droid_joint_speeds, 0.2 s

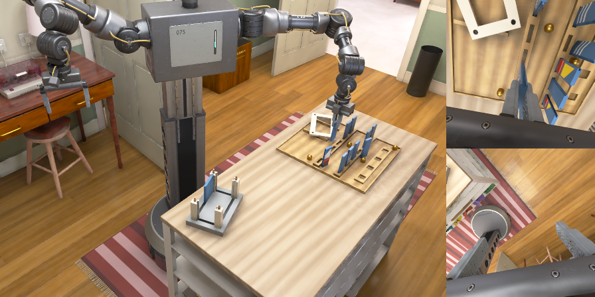R joints -2 127 3 123 -68 31 130, 343 -506 445, 0 0 -100, 0 -100 0, 110. L joints 95 81 -118 102 -67 -4 49, 367 572 164, 0 0 -100, 88 48 0, 8. Torso joints 911. Base. Camera 1561 -447 1141, -74 30 -61, 35 94 3

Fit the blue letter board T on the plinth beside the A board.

[0.01, 0.00, 0.01, 0.01, 0.00, 0.00, 0.01, 0.00, 0.15, -0.15, 0.22, 0.46, -0.37, -0.01, 0.62, 1.00, 0.000, 0.000, 0.000, 0.00]
